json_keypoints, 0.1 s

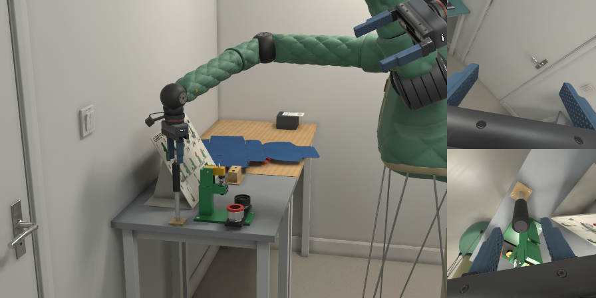R 834 38 237, 0 -1 -100, 70 -71 0, 52. L 219 763 703, 88 24 -40, 41 -82 41, 110. Base. Camera 235 1937 842, 21 -94 -28, -98 -22 -1
{"right": {"points": [833.8, 38.8, 356.5, 808.8, 63.7, 236.4, 858.9, 12.7, 236.7]}, "left": {"points": [112.7, 733.9, 751.5, 245.3, 710.3, 729.7, 191.8, 816.3, 676.8]}, "base": [0.0, 0.0, 0.000]}

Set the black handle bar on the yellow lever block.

{"right": {"points": [833.6, 40.5, 335.4, 808.7, 65.3, 215.2, 858.8, 14.2, 215.6]}, "left": {"points": [113.2, 733.5, 751.6, 245.8, 709.9, 729.7, 192.2, 816.0, 677.0]}, "base": [0.0, -0.1, 0.000]}
